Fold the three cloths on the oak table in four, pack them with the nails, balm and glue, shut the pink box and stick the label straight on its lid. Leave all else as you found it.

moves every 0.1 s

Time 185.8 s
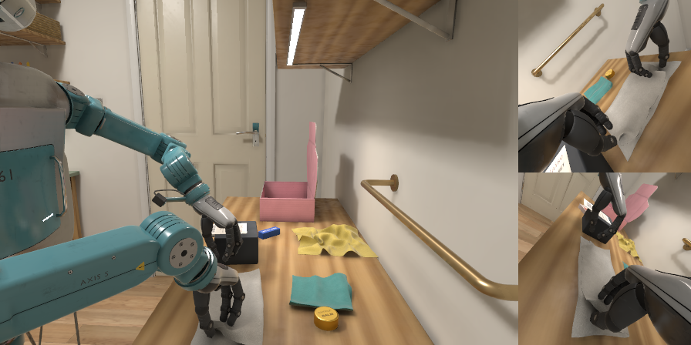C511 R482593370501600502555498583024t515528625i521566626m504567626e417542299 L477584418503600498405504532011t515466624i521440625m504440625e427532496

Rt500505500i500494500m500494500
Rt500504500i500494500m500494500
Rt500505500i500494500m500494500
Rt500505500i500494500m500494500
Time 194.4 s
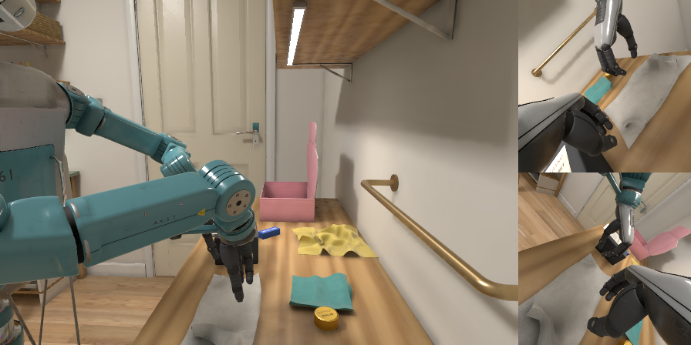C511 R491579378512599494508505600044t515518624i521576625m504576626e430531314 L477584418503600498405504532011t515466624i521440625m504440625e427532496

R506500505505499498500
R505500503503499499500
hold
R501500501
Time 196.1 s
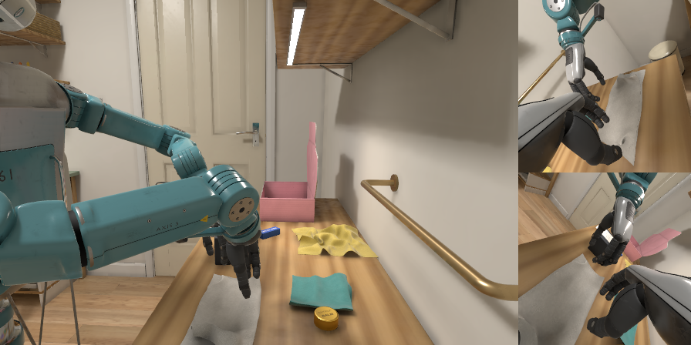C511 R494579381514599501511497599046t515517624i521577625m504578625e430533316 L476580409507600501434504575045t515483625i521423625m504423625e431525496

R501500501501502500500 L498498488501518498500
R501500501 L498499488502518499500
R501500501501501499500 L498500487501518499500
R501501502 L499500486501517499500
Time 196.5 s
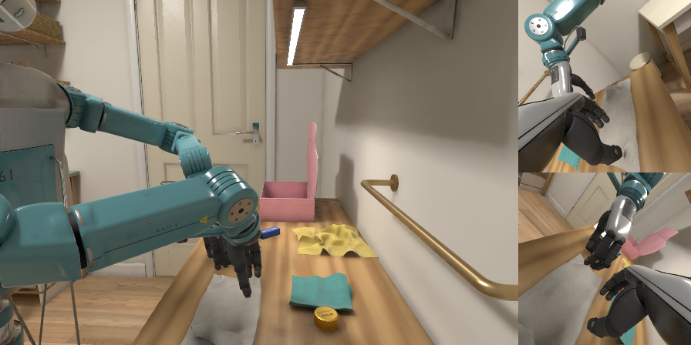C511 R495579382515599502513496599046t515517624i521577625m504578625e430533316 L475579404510600500456504590045t515483625i521423625m504423625e434522493

R500502501 L498502486501516499500
R500502502 L498502485500515499500
R500503501 L498504484500514499500
R501504501 L498504484500514499500
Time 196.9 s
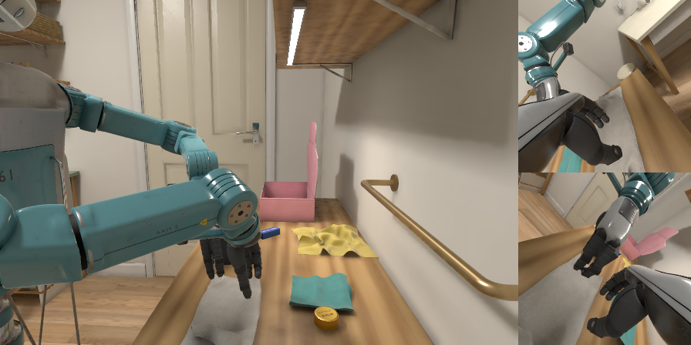C511 R495580382515599502513496599046t515517624i521577625m504578625e430534316 L475581397511599499477504597045t515483625i521423625m504423625e437521488

R501506501 L498505484500514499500
R500506502 L498506485500514498500
R500507501 L498507487500515498500
R500508501 L498509488500516499500
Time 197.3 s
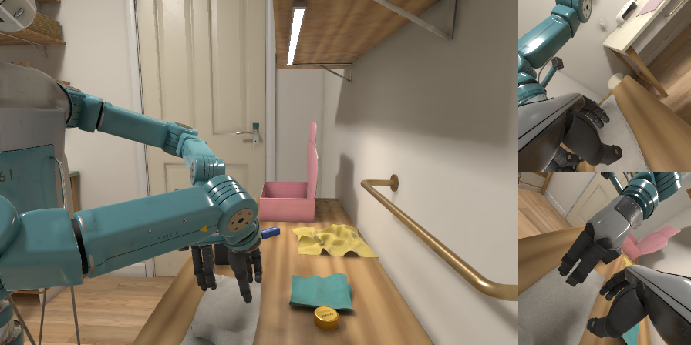C511 R495583383515599502513496599046t515517624i521577625m504578625e430535317 L474583391513599496499504600045t515483625i521423625m504423625e440522482

R500510501 L499510491500515499500
R500512501 L500512495500512499500
R500514500 L500514499500507499500
R500515500 L500515500
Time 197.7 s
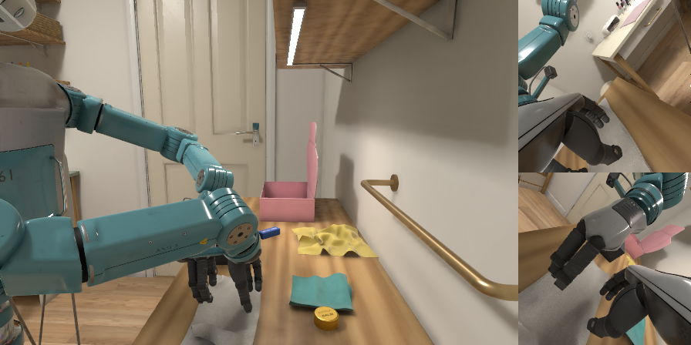C511 R495588383515599502513496599046t515517624i521577625m504578625e429536319 L474588389513599494513504599045t515483625i521423625m504423625e440525477

R500515500 L500514500
R500513500 L500513500
R500510500 L500510500e500502498
R500506500 L500507500
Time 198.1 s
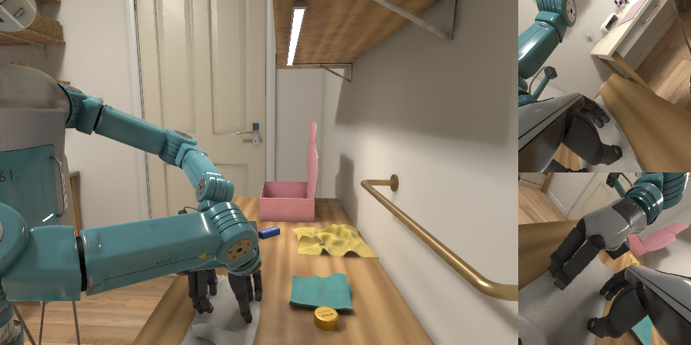C511 R495593383515599502513496599046t515517624i521577625m504578625e428538320 L474593389513599494513504599046t515483624i521423625m504423625e440528476

R500503500
hold
hold
Rt500505500i500495500m500495500 Lt500494500i500505500m500505500
hold
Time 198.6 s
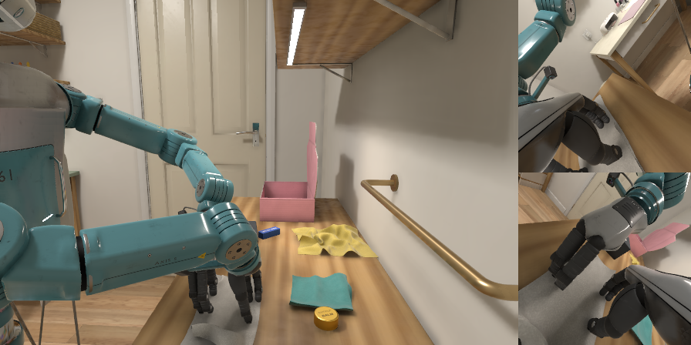C511 R495593383515599502513496599042t514518624i521574625m504575625e428538321 L474593389514599495513504599042t515482625i521426625m504425625e440528475

Rm500495500 Li500505500m500505500
Rt501504500i500496500m500495500 L500503500t500495500i500505500m500505500
Rt501504500i500496500m500495500 Lt501495500i500505500m500505500
Rt501504500i500496500m500495500 Lt501495500i500505500m500505500
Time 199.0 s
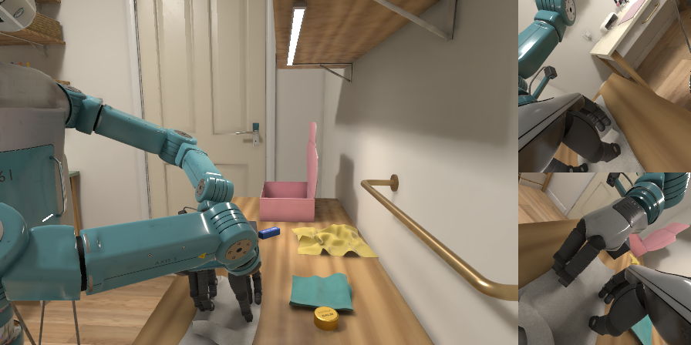C511 R495593383515599502513496599034t514521624i521570625m504569625e428538321 L474593389514599495513504599034t514479625i521431625m504431625e440528476

Rt501504500i500496500m500495500 Lt501494500i500505500m500505500
Rt501505500i500496500m500495500 Lt501494500i500505500m500505500
Rt501505500i500496500m500495500 Lt501493500i500506500m500505500
Rt501505500i500496500m500495500 Lt500493500i500506500m500505500
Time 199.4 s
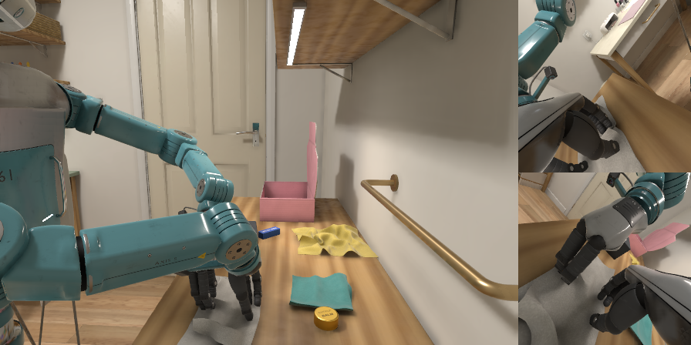C511 R495593383515599502513496599025t514524624i521565625m504563625e428538321 L474593389514599494513504599023t515475625i521436626m504437625e440528475

Rt501505500i500496500m500495500 Lt500493500i500506500m500505500
Rt501505500i500495500m500495500 Lt500492499i500507500m500505500
Rt500506500i500495500m500495500 Lt501492499i500507499m500505500
Rt500506500i500495500m500494500 Lt500493499i500507499m500505499
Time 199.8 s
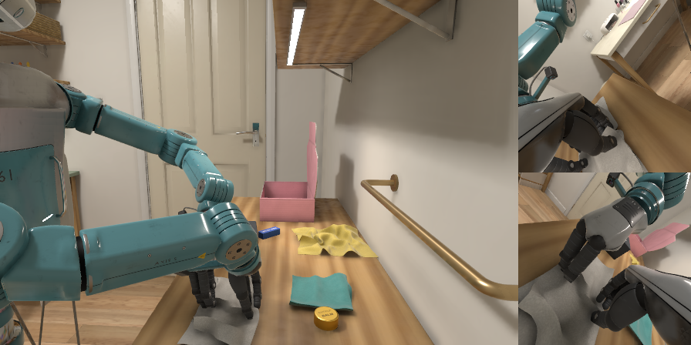C511 R495593383515599502513496599015t515529625i521559625m504557626e428538321 L474593389514599494513504599009t515467625i521443626m504443626e440528475

Rt500506500i500495500m500494500 Lt500495500i500507500m500505500
R500503499t501507500i500495500m500494500 Lt500495500m500505500
Rt501507500i500494500m500494500 Lt500495500i500500499m500505500
Rt501508499i500494499m500494499 Lt500494500i500499499m500506500
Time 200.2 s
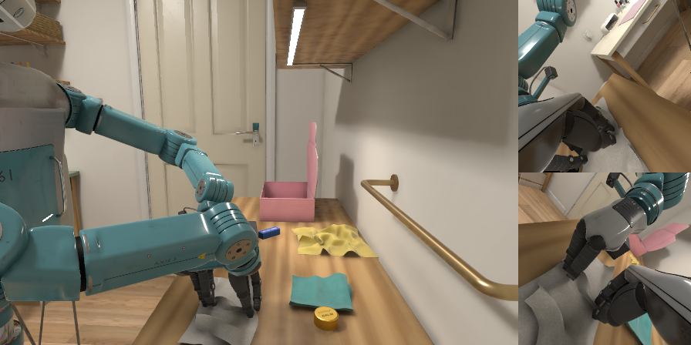C511 R495593383515599502513496599004t515534625i522554626m504550626e428538321 L474593389514599494513504599000t515463625i521448626m504448626e440528476

Rt500508499i500493499 Lt500492499i500498499
Rt500508499 Lt501494498i500506498m500503498
Rt501504499i499498499 Lt501489497i500510497m500505497
Rt501508497i499495498m500498499 Lt501486496i499512496m501506497
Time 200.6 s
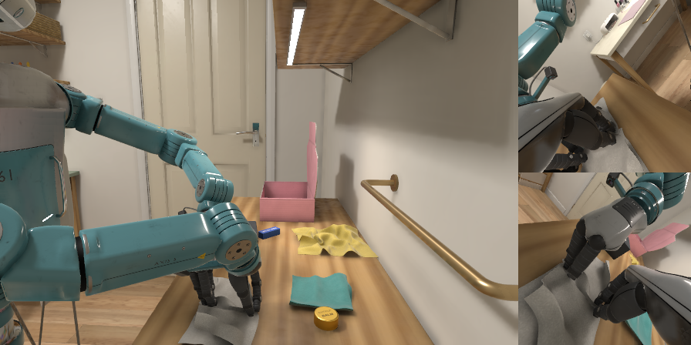C511 R495593383515599502513496599000t514538625i522551626m504547625e428538321 L474593389514599494513504599000t515462626i522449626m504449627e440528475

Rt502512496i498492497m501497498 Lt501486495
Rt502512496m501497498 Li498510496
hold
hold
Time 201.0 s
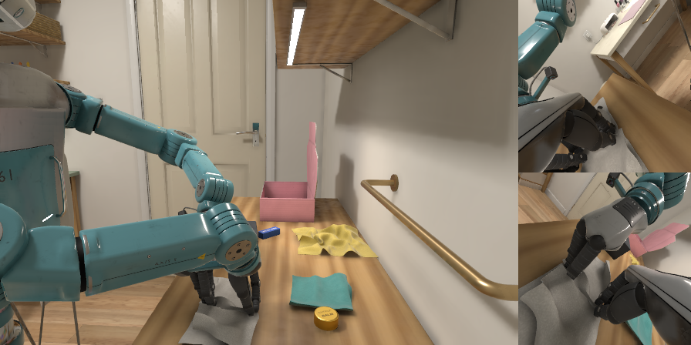C511 R495593383515599502513496599000t514538625i521551626m505545624e428539321 L474593389514599494513504599000t514463625i521451625m505450627e440528475

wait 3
R500500499 L500501502
R500497499 L500498502
R501493500 L500494501
R501490501 L500490500
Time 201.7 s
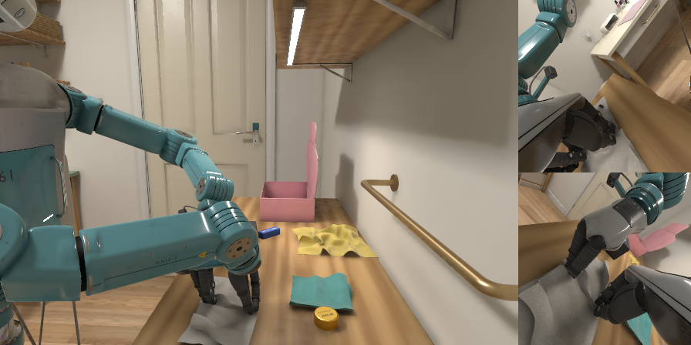C511 R495593383515599502513496599000t514539625i521551626m505545624e428538320 L474593389513599494513504599000t514463625i521451625m505450626e440527476

R500488501 L500489500
R500489501 L500489500
R500489501 L500489500
R500489501 L500488500
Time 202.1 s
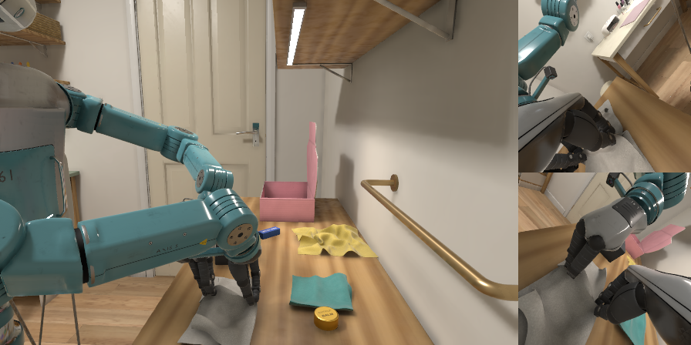C511 R495588383515599502513496599000t514539625i521551626m505544624e429537319 L474588389513599494513504599000t514463625i521451625m505451626e441525477

R500489500 L500489500
R500491501 L500491500
R500494501 L500494500
R500496500 L500496500
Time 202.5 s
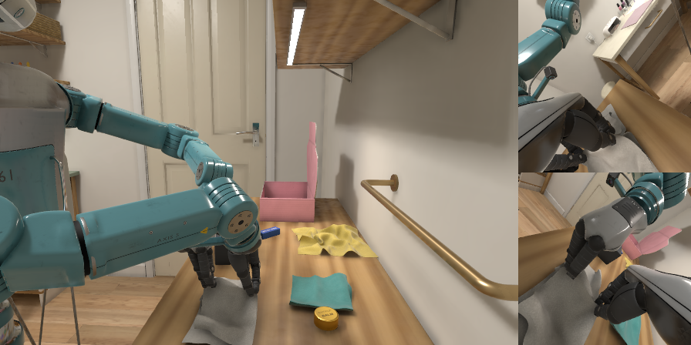C511 R495584384515599502513496599000t514539624i521551626m505544624e430535318 L474583389513599494513504599000t514463625i521451625m505451626e441523478

Re502496498
hold
L500500500
R500500500
hold
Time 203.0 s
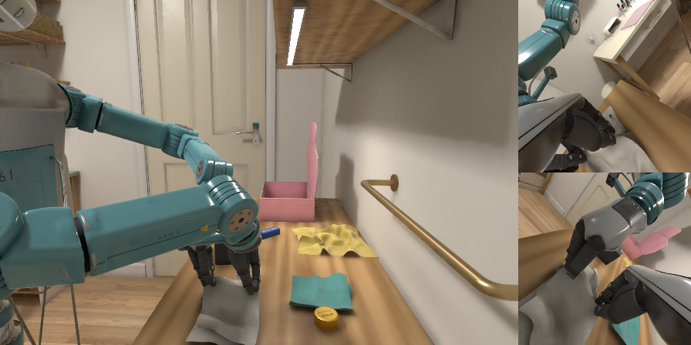C511 R495583384515599502513496599000t514540624i521551626m505545624e430534318 L474583389513599494513504599000t514463625i521451625m505451626e441523478

hold
hold
hold
hold
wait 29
